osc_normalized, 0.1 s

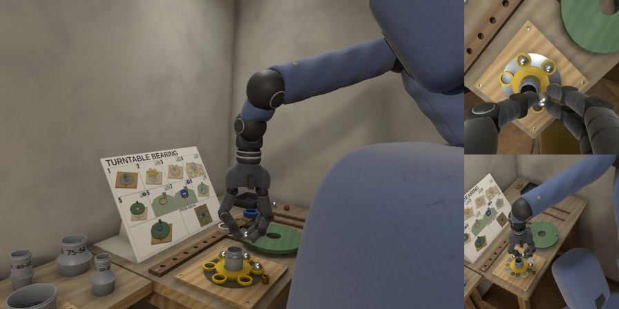R 524 71 115, 1 0 -100, -18 -98 0, 13, tips 0 -18 176, 15 16 178, -15 18 178. Base. Camera -158 345 417, 94 -32 -15, -32 -95 4

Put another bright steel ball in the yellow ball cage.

[-0.084, 0.028, -0.049, 0.000, 0.000, 0.000, 0.99, 0.000, 0.000, 0.000, 0.000, 0.000, 0.000, 0.000, 0.000, 0.000, 0.000, 0.000, 0.000]
